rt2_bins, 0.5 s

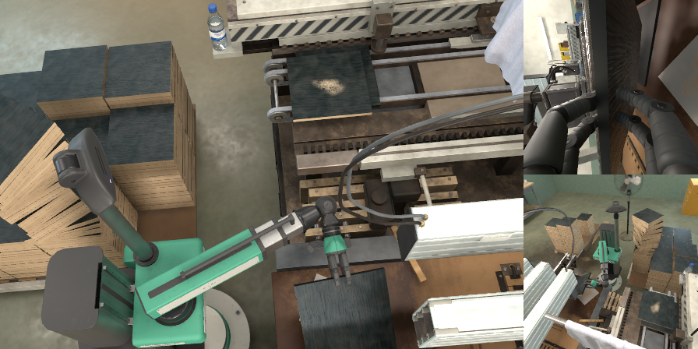R 612 6 253, 10 -95 -28, -2 28 -96, 10, tips 18 -13 146, 18 13 146, -18 13 146, -18 -12 147. Camera 436 -399 1867, -3 45 -89, 100 -7 -7

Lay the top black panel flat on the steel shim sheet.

0 128 128 94 123 130 128 255 128 128 128 128 128 128 128 128 128 128 128 128
